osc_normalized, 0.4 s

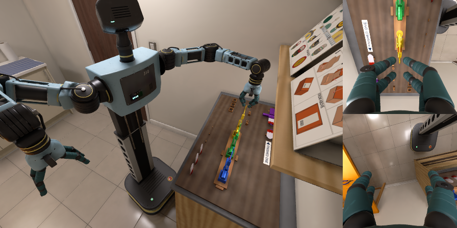R 224 -430 1269, 0 0 -100, 0 100 0, 112, tips 19 -66 131, 19 66 131, -19 66 131, -19 -66 131. L 505 432 1158, 0 0 -100, -98 -21 0, 13, tips 19 14 131, 19 -15 131, -19 -16 131, -19 16 131. Base. Camera 661 -387 1725, -51 55 -66, 76 65 -3

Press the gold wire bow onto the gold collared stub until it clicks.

[0.000, 0.000, 0.000, 0.000, 0.000, 0.000, -1.00, 0.000, 0.000, 0.000, 0.000, 0.000, 0.000, 0.000, 0.000, 0.000, 0.000, 0.000, 0.000, -0.001, 0.000, -0.002, 0.000, 0.000, 0.000, 1.00, 0.000, -0.040, 0.000, 0.000, 0.033, 0.000, 0.000, 0.033, 0.000, 0.000, -0.033, 0.000, 0.000, 0.000, 0.000]
